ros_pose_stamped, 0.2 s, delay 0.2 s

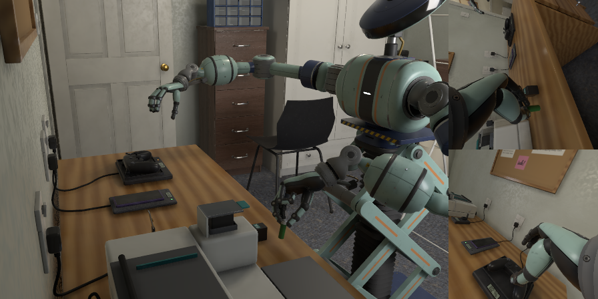R 669 -420 210, 33 38 -87, 81 36 46, 69, tips 15 5 125, 21 89 125, 4 89 125, -12 89 122. L 536 236 68, 60 36 -71, -51 86 0, 6, tips 16 -34 124, 24 -54 125, 6 -56 125, -10 -41 58. Camera 1017 1032 552, -35 -88 -31, -93 37 0
right_pose: {position: {x: 0.6693, y: -0.4205, z: 0.2101}, orientation: {x: 0.503, y: 0.825, z: 0.255, w: 0.042}}
right_gripper: {position: 0.0690}
right_thumb: {thumb_x: 0.0147, thumb_y: 0.0049, thumb_z: 0.1245}
right_index: {index_x: 0.0208, index_y: 0.0885, index_z: 0.1253}
right_middle: {middle_x: 0.0039, middle_y: 0.0892, middle_z: 0.1254}
right_ring: {ring_x: -0.0122, ring_y: 0.0888, ring_z: 0.1217}
left_pose: {position: {x: 0.5359, y: 0.2362, z: 0.0680}, orientation: {x: -0.244, y: 0.892, z: 0.103, w: 0.366}}
left_gripper: {position: 0.0059}
left_thumb: {thumb_x: 0.0160, thumb_y: -0.0340, thumb_z: 0.1240}
left_index: {index_x: 0.0235, index_y: -0.0538, index_z: 0.1247}
left_middle: {middle_x: 0.0061, middle_y: -0.0561, middle_z: 0.1254}
left_ring: {ring_x: -0.0098, ring_y: -0.0413, ring_z: 0.0578}

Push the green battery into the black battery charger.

right_pose: {position: {x: 0.6694, y: -0.4206, z: 0.2100}, orientation: {x: 0.503, y: 0.825, z: 0.255, w: 0.042}}
right_gripper: {position: 0.0691}
right_thumb: {thumb_x: 0.0147, thumb_y: 0.0052, thumb_z: 0.1245}
right_index: {index_x: 0.0208, index_y: 0.0892, index_z: 0.1253}
right_middle: {middle_x: 0.0039, middle_y: 0.0896, middle_z: 0.1254}
right_ring: {ring_x: -0.0121, ring_y: 0.0882, ring_z: 0.1217}
left_pose: {position: {x: 0.5740, y: 0.2260, z: 0.1411}, orientation: {x: -0.226, y: 0.901, z: 0.090, w: 0.360}}
left_gripper: {position: 0.0000}
left_thumb: {thumb_x: 0.0158, thumb_y: -0.0414, thumb_z: 0.1220}
left_index: {index_x: 0.0230, index_y: -0.0508, index_z: 0.1233}
left_middle: {middle_x: 0.0054, middle_y: -0.0505, middle_z: 0.1228}
left_ring: {ring_x: -0.0097, ring_y: -0.0413, ring_z: 0.0577}
